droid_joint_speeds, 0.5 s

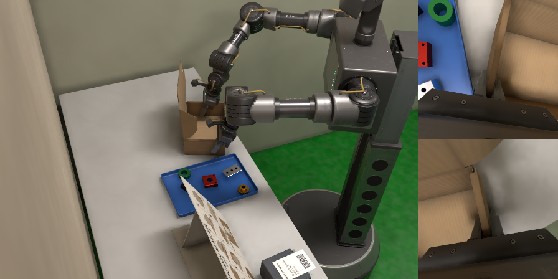R joints 89 12 -118 80 -55 -14 -28, 628 -128 20, 33 -1 -94, 11 -99 5, 12. L joints 91 12 -118 102 -65 -28 6, 547 116 35, 40 4 -91, 11 -99 0, 9. Torso joints 713. Base. Camera 412 1512 1370, 8 -73 -68, -99 -12 1

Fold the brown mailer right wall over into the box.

[0.04, -0.05, 0.00, 0.01, -0.10, 0.01, 0.05, 0.76, 0.00, 0.00, 0.00, 0.00, 0.00, 0.00, 0.00, 1.00, -0.001, 0.000, 0.000, -0.002]
